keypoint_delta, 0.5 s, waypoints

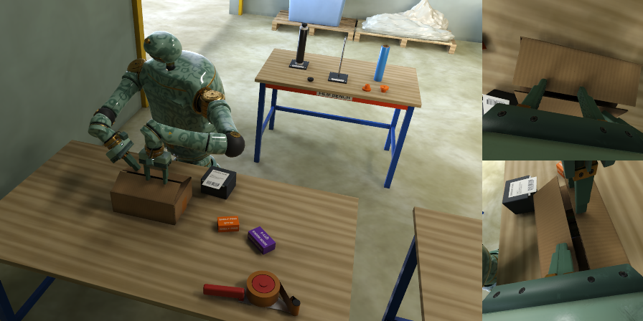R -369 1000 1379, 64 75 -17, -27 2 -96, 0. L -277 994 1302, -1 100 0, -96 -1 27, 61. Base. Camera 1149, 3 57 82, 100 -5 0

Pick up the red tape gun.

R445395567496511514461515458 L504419506459494516498500436 B500500500
